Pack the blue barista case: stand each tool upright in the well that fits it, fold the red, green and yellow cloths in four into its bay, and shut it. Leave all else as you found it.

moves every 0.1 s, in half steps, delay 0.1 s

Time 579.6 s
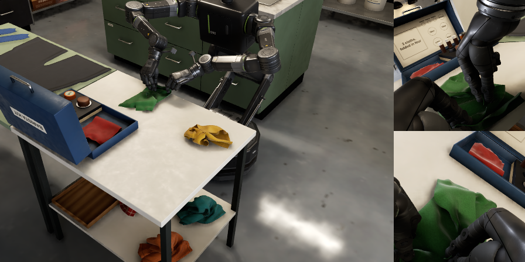C537 R453752667512599493449500414000t515540626i525550626m507551627r490540566l479539560e421694761 L472751663451587502574541554000t517460625i524449626m506449626r490457555l478458551e584699645

Rr500500497l501501497
Rr500500497l501500497
Rr500500497l500500498
Rr500500497l500500498
R501494502500496500500r500500497l500500498
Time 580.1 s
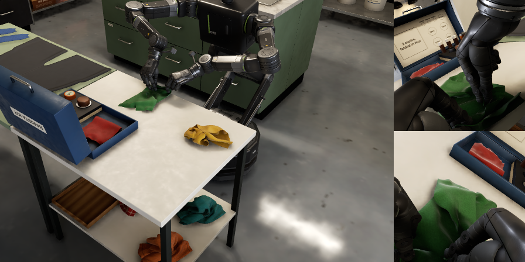C537 R453752667512599493449500414000t517541626i526548625m507550627r490540561l479539555e421694761 L472751663451587502574541554000t517460625i524449626m506449626r490457555l478458551e584699645

R500490506498490499500l500501498
R500482508498484501500r500501498l500501498
R499476512495476503500
R500476515495470503500l500501499e490486528
R499480516496466501500r499501499
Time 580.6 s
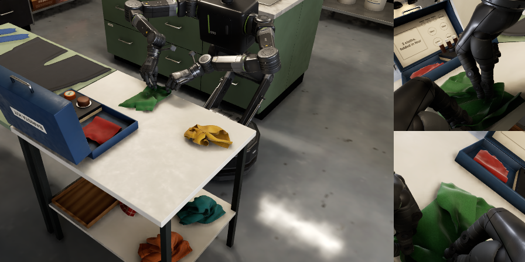C537 R453749668512599492458498409000t517541626i526548625m507550627r491541557l479540552e420693764 L472751663451587502574541554000t517460625i524449626m506449626r490457555l478458551e584699645

R501484519498466499500l500501499
R500490521498466499500r499501499
R500496521498464499500r500502499
R500498521498462499500
R500498523498464499500
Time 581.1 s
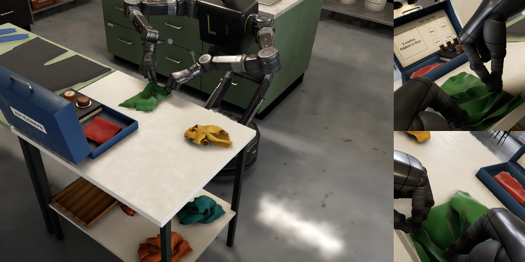C537 R453746673514599494488496401000t516542626i526548625m507550627r490542556l478542551e417692772 L472751663451587502574541554000t517460625i524449626m506449626r490457555l478458551e584699645

R502496521498464501500
R500496521496464501500e497504518
R500496521496464501500
R500500523498466499500
R506508523500466500500
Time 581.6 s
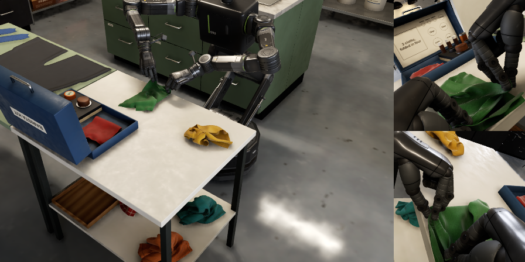C537 R453746678515599496520493402000t516542626i526547625m507550627r490543556l478542551e416694778 L472751663451587502574541554000t517460625i524449626m506449626r490457555l478458551e584699645

R506512523500468500500 Lt500487496i498508497
R508514523500470500500 Lt500485495i497510497m499507496
R508514521502474501500 Lt500482494i497511496m499509495
R507512519501480502500 Lt500481492m499510494
R505506512499486502500 Lt501478491i496512495m500511494
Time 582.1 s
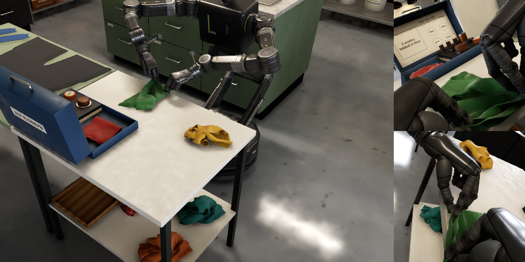C537 R454749683516599500545492411000t516542626i526547625m507550627r490543556l478542551e416699779 L472751663451587502574541554000t517460625i525449626m506448626r490457555l478458551e584699645

Lt501476490i494513495m500512494
R501500504
R501500504502500501500i494490496
Li497515494m497512493
hold
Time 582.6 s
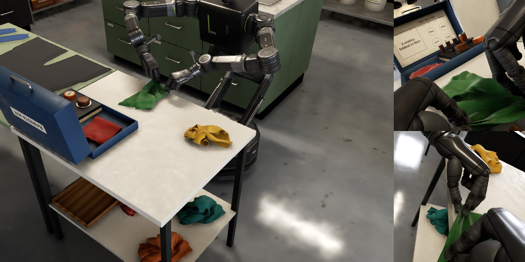C537 R455750684516599500550492414000t515543626i526547625m507551627r490543556l478542551e416700779 L472751664451587502574541554000t518460625i522448626m509448626r490457555l478458551e584699645

Ri495489495
Lt498475490
Li493512495
Ri498487494
R499498502499504502500i498486494
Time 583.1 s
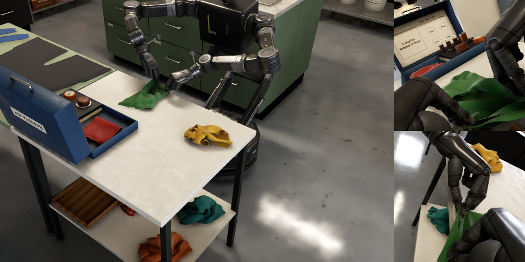C537 R455750685516599501550492414000t515543626i522550626m506550627r490543556l478542551e416700779 L472751663451587502574541554000t519460625i527451625m509448627r490457555l478458551e584699645

R501500502499512502500
R502502501499522502500
R502502501499526502500e497484510
R502502501498526501500
R502502501497526503500 Lt498477491i494511495m496511494
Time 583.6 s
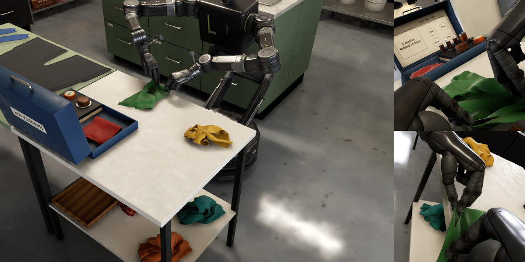C537 R455751684515599498539492408000t516542626i525549625m507551627r490543556l478542551e415698781 L472751663451587502574541554000t519460625i527451625m509448627r490457555l478458551e584699645

R504502501497526503500i495487494 Lt499475490i493512495m496512493
R504502501499526502500 Lt499478491i494512495
R501502502499524502500i494488495 Lt500476490i495514494m499512493
R501500502499514502500 Li496515494
hold
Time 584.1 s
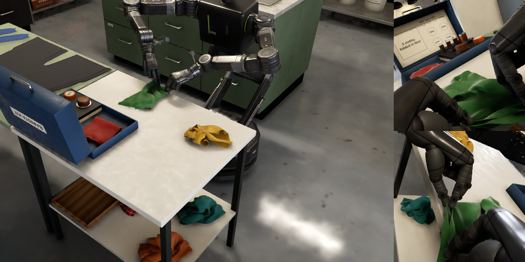C537 R455752684513599494518491402000t517543626i527549625m507551627r490543556l478542551e415696783 L472751663451587502574541554000t517459625i525449626m504450626r490457555l478458551e584699645

hold
R500500500499506502500 Lm503509495
R502500501501512502500t500519493i496494498m499492494r500499501l500500501
R501500502501516502500t499497499i498509501m500509498r500499502l501499503
R502498501501516502500t498478499i499525501m499521499r500498505l501498507
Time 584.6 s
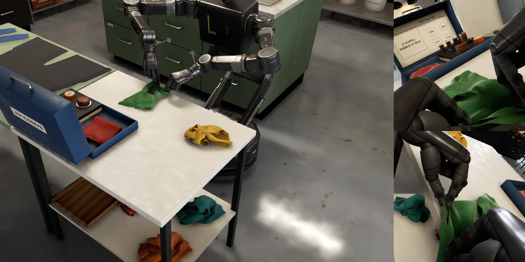C537 R455752684511599492512491401000t517543626i526549625m507551627r490543556l478542551e415696783 L472751663451587502574541554000t517459625i523449626m504451625r490457555l478458551e584699645

R504498501499514502500t499472499i499528500m499523499r500498508l500499504e502494494 Lt500479491i497513494m501508495
R506498500499514502500t500475499i500522498m499520500 Lt499485494i498510496m501505497
R506498500499514502500t500488499i499511498r500499505l500500502 Lt499487496i498509497m501504498
R504500499501514502500r500500502
R504498499501514502500i499501500
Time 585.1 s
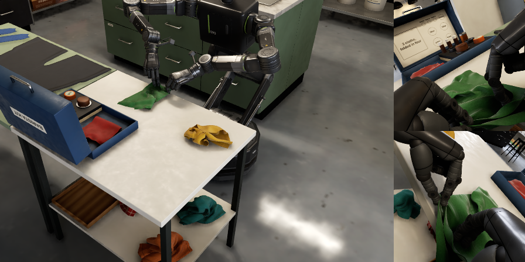C537 R455752684509599491499491400049t515514624i525579626m506579626r490540565l478540557e415695782 L472751663451587502574541554000t518459625i525449626m505450625r490457555l478458551e584699645

R506498500499514502500l500500501 Lm500505497
R505498504499510502500t500501500 Lt498487495
R502498507499504502500
R502498507l501499501
R502498507
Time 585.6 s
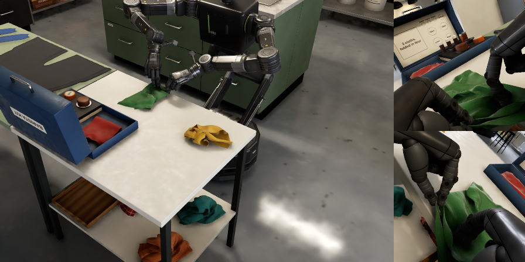C537 R456753684506599491490491401050t515514624i524580626m506580626r490540566l478540559e415696781 L472751663451587502574541554000t518459625i525449626m506450625r490457555l478458551e584699645

R502498509
R502498509
R502500509
R502500507
hold
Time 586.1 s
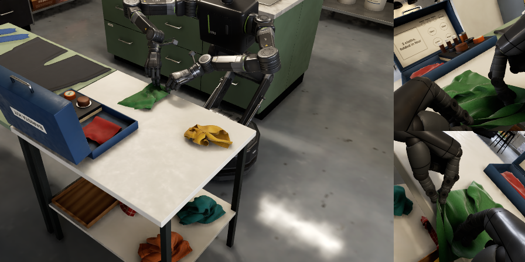C537 R456753686506599491490491401050t515514624i524580626m506580626r490540566l479539559e415696782 L472751663451587502574541554000t518459625i525449626m506450625r490457555l478458551e584699645

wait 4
R502496501
hold
hold
R502498501
hold
hold
R501502502487502502500
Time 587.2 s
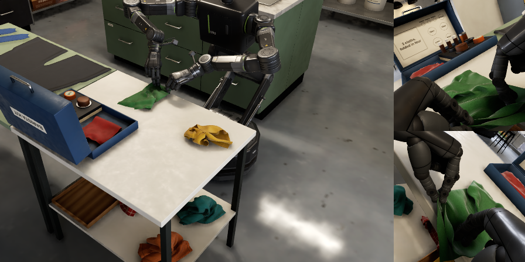C537 R456753686506599491490491401050t515514624i524580626m506580626r490540566l479539559e415696783 L472751663451587502574541554000t518459625i525449626m506450625r490457555l478458551e584699645

R503508503472506502500
R507510504466508503500
R508510502466510503500
R508510500465514505500
R509510498465514505500
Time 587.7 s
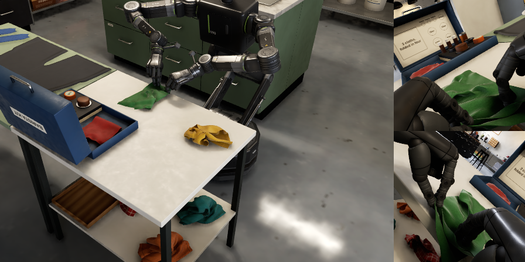C537 R457755686503594467484468407050t515514624i524580626m506580626r490540566l479539559e415705789 L472751663451587502574541554000t518459625i525449626m506450625r490457555l478458551e584699645

R509510496465514506500
R509510496467514507500e514560508
R509508496469514508500e516556503
R507506496471512508500e516550501
R505502497481508507500
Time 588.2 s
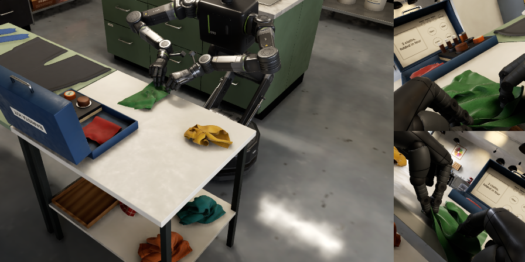C537 R459757684493581442475442422050t515514624i524580626m506580626r490540566l479539559e419721792 L472751663451587502574541554000t518459625i525449626m506450625r490457555l478458551e584699645

R502500499
R502498501498500501500
R502498501
hold
hold
